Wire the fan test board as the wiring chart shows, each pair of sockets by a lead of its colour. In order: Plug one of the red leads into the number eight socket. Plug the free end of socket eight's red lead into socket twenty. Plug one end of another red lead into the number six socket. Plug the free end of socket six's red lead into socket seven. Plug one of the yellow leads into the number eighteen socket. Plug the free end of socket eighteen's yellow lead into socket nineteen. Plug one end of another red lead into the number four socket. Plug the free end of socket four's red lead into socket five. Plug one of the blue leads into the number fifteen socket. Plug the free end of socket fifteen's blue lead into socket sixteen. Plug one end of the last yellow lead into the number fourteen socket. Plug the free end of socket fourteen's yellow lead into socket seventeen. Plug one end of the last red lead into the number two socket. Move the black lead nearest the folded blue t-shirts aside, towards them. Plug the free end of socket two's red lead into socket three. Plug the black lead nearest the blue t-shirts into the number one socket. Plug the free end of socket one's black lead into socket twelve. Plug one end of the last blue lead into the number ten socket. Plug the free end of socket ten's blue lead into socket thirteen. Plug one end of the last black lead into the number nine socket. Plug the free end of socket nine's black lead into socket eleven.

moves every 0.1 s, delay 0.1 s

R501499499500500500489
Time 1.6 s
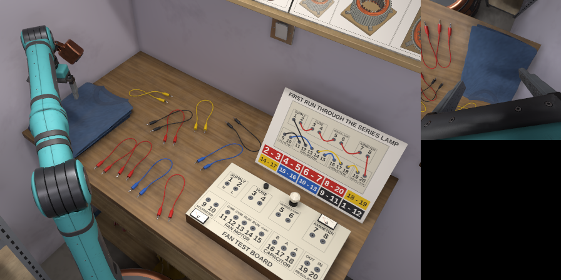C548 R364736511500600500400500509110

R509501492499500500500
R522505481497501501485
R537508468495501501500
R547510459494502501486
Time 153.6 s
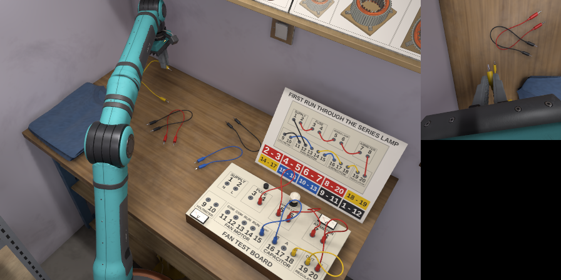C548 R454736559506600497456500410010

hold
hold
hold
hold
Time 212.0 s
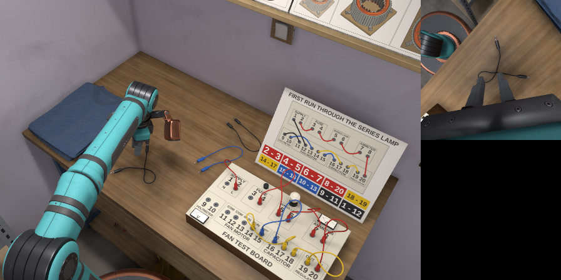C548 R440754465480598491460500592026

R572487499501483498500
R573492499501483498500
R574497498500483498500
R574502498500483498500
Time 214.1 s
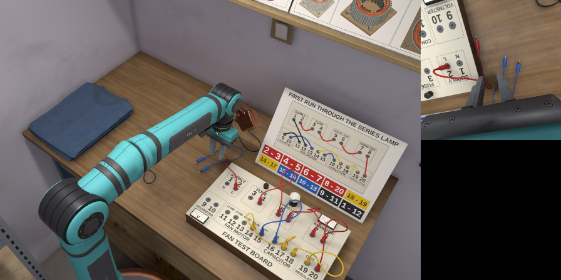C548 R503761464489598486420500561026

R506499508498494501500
R514499517496489503505
R523500527493484504500
R527502531492481505500
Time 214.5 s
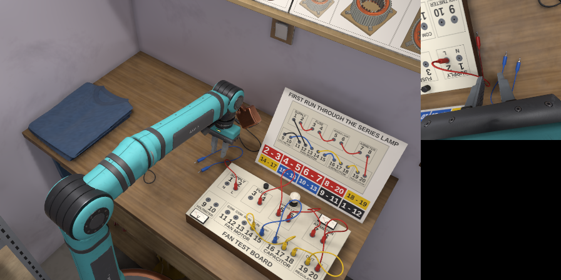C548 R507761468489598481415500552031

R527509529491480504500
R524519524490479504500
R516530512490480503500
R508537502490480503500
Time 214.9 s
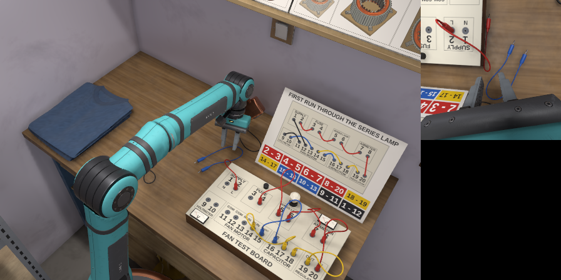C548 R515767477489594468405500531031

R503536494492483502500
R500533491493485501500
R499527490
R499522490
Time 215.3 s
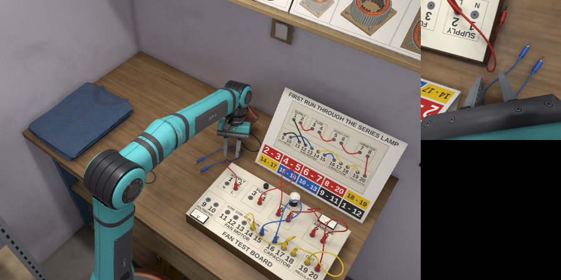C548 R516778475494591459401500515031

R499517492
R499513492
R499508495
hold
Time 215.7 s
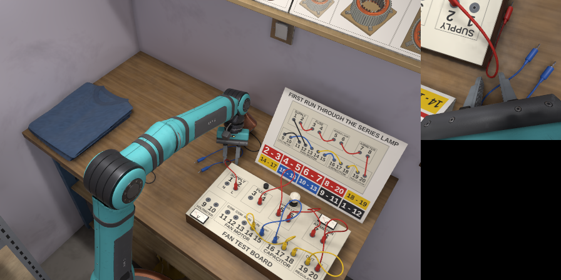C548 R516784473495591458401500513031

hold
hold
R499498499500500500469
hold
hold
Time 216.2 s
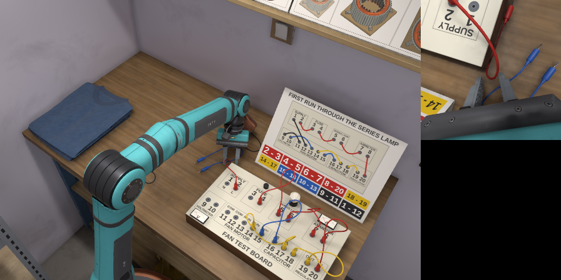C548 R516785472495591458401500513026

hold
hold
hold
R499494499
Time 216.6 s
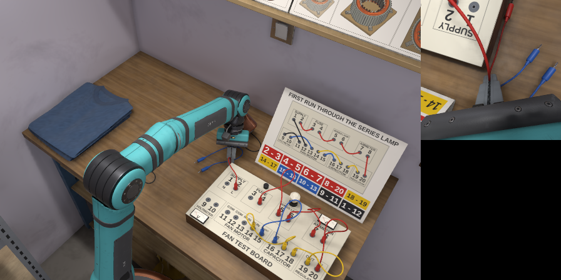C548 R516784472495591458401500513002

R499486500501499500500
R498476499504497500500
R497467499508494499500
R494463496512491499500
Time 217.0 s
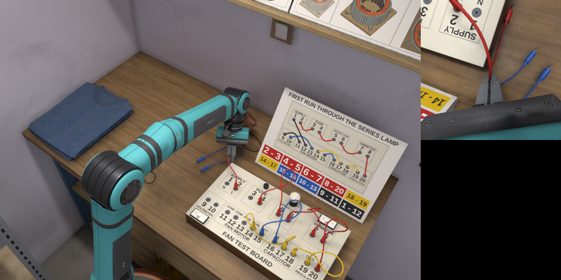C548 R516778472496592461400500510002

R490462492515489499500
R485464487516488500500
R482466483516488500500
R479468481516488501500
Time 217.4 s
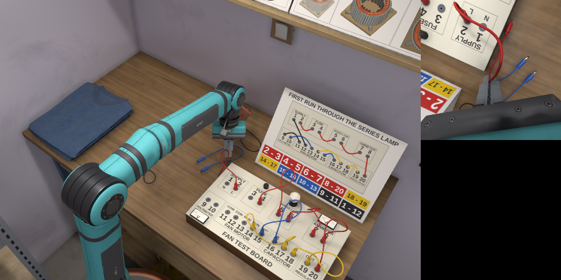C548 R512767469501597477400500497002

R477470480516489501500
R476471479516489502500
R475472479516488503500
R475472478515488503500
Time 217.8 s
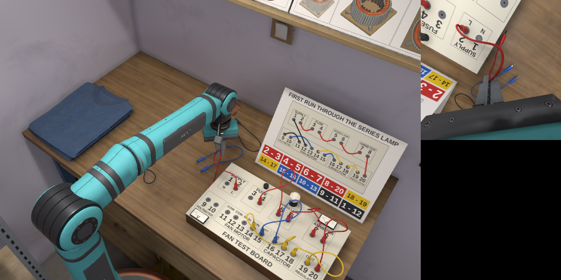C548 R504757463501600496401500483002

R474472478515488504500
R474472478515489504500
R475472478515489505500
R476475480514489505500
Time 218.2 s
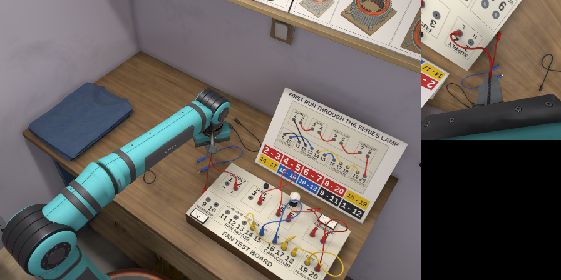C548 R497749457497599511404500471002

R479478482512491505500
R484483487509493504500
R490489492
R496495496
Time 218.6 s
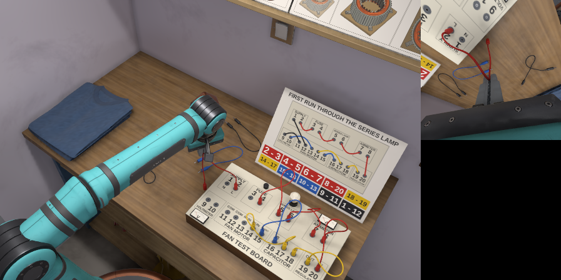C548 R490743452491597523408500462002

hold
hold
hold
hold
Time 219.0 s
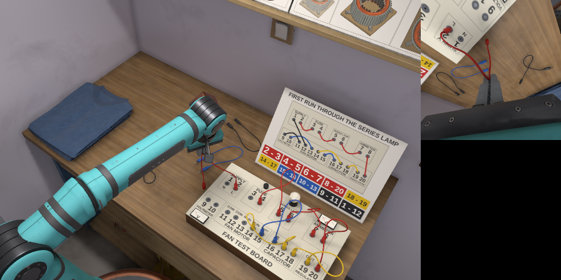C548 R490742451490597524408500461002

hold
R496502503506499503500
R492505508513498506500
R490507511518497508500
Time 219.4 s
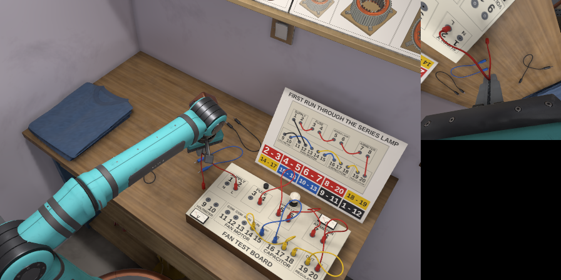C548 R489743452487595529408499460002

R490507513519498508500
R495509513512501505500
R500513515503506501500
R505517516495510498500
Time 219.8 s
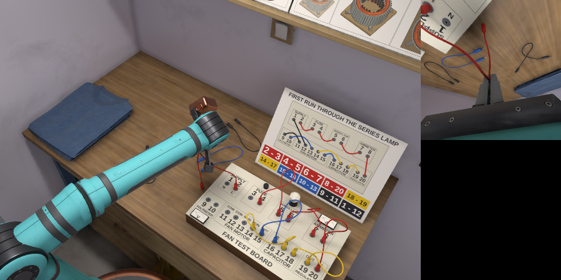C548 R487746456481588543409500460002

R507520517490514496500
R509521516487516495500
R510522516486517495500
R511523514486518496500
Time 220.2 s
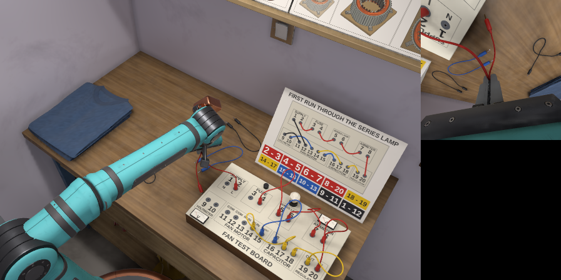C548 R490754463492594533403499477002

R512523513486518497500
R513523511486518498500
R513523511485517498500
R513524510485517499500
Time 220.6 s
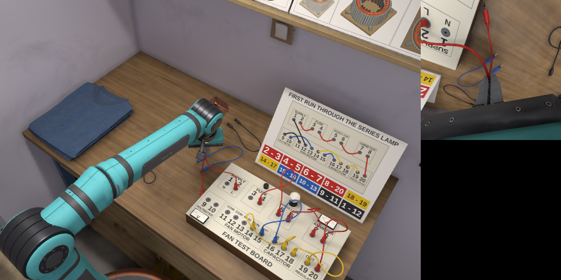C548 R494762467499598518400499498002

R513524509485517500500
R513524508485517501500
R512525507485517502500
R511525505485517502500
